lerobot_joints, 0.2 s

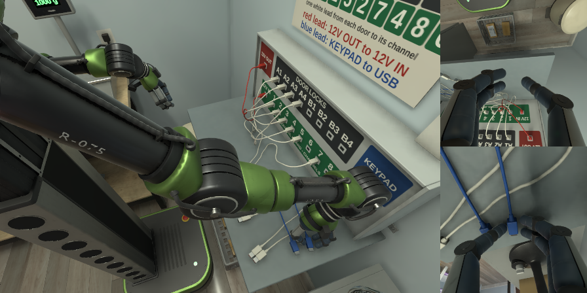R joints 9 29 45 -4 -113 10, 533 -328 19, -2 -18 -98, 96 -26 3, 21, tips 0 -19 145, 12 18 147, -12 18 147. L joints -10 -50 139 -42 -71 -76, 253 259 164, 37 -8 -93, 21 98 0, 24, tips 0 21 146, 12 -20 146, -12 -20 146. Torso joints 822. Base. Camera 267 -428 657, 16 62 -76, 95 -31 -5
{"right_j1.pos": 9.2, "right_j2.pos": 28.5, "right_j3.pos": 45.4, "right_j4.pos": -4.4, "right_j5.pos": -113.0, "right_j6.pos": 9.7, "right_grip.pos": 16, "right_thumb_x.pos": 0.0, "right_thumb_y.pos": -19.3, "right_thumb_z.pos": 144.9, "right_index_x.pos": 11.5, "right_index_y.pos": 18.3, "right_index_z.pos": 146.5, "right_middle_x.pos": -11.5, "right_middle_y.pos": 18.3, "right_middle_z.pos": 146.7, "left_j1.pos": -10.4, "left_j2.pos": -50.5, "left_j3.pos": 139.4, "left_j4.pos": -42.1, "left_j5.pos": -71.4, "left_j6.pos": -75.9, "left_grip.pos": 19, "left_thumb_x.pos": 0.0, "left_thumb_y.pos": 21.2, "left_thumb_z.pos": 145.7, "left_index_x.pos": 11.5, "left_index_y.pos": -20.5, "left_index_z.pos": 146.4, "left_middle_x.pos": -11.5, "left_middle_y.pos": -20.1, "left_middle_z.pos": 146.4, "t1.pos": 821.8, "forward.pos": 0.0, "left.pos": 0.0, "turn_left.pos": 0.0}

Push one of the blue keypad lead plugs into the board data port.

{"right_j1.pos": 9.0, "right_j2.pos": 28.8, "right_j3.pos": 44.5, "right_j4.pos": -4.3, "right_j5.pos": -112.3, "right_j6.pos": 9.9, "right_grip.pos": 16, "right_thumb_x.pos": 0.0, "right_thumb_y.pos": -19.3, "right_thumb_z.pos": 145.9, "right_index_x.pos": 11.5, "right_index_y.pos": 18.3, "right_index_z.pos": 146.6, "right_middle_x.pos": -11.5, "right_middle_y.pos": 18.6, "right_middle_z.pos": 146.8, "left_j1.pos": -10.5, "left_j2.pos": -50.6, "left_j3.pos": 139.4, "left_j4.pos": -42.1, "left_j5.pos": -71.4, "left_j6.pos": -75.8, "left_grip.pos": 19, "left_thumb_x.pos": 0.0, "left_thumb_y.pos": 21.2, "left_thumb_z.pos": 145.7, "left_index_x.pos": 11.5, "left_index_y.pos": -20.3, "left_index_z.pos": 146.3, "left_middle_x.pos": -11.5, "left_middle_y.pos": -20.0, "left_middle_z.pos": 146.5, "t1.pos": 821.9, "forward.pos": -0.1, "left.pos": 0.0, "turn_left.pos": 0.0}
